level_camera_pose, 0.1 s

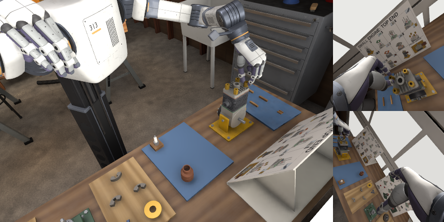R -240 173 363, 0 100 0, 91 0 -41, 96, tips 15 -12 123, 21 106 124, 4 106 125, -13 107 122, -28 104 102. L 233 446 624, 0 100 0, -65 0 76, 3, tips 15 -34 125, 16 -60 127, 6 -43 74, -10 -40 66, -22 -38 59. Base. Camera 668, -7 67 74, 99 10 0
R440543341500600500591500459096t500500500i500500500m500500500r500500500l500500500 L558611406500600500435500576003t500500500i500500500m500500500r500500500l500500500 B500500500

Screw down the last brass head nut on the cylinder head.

L558612406500600501439499579001t501491497i501510496m500500498r500500499l501499499
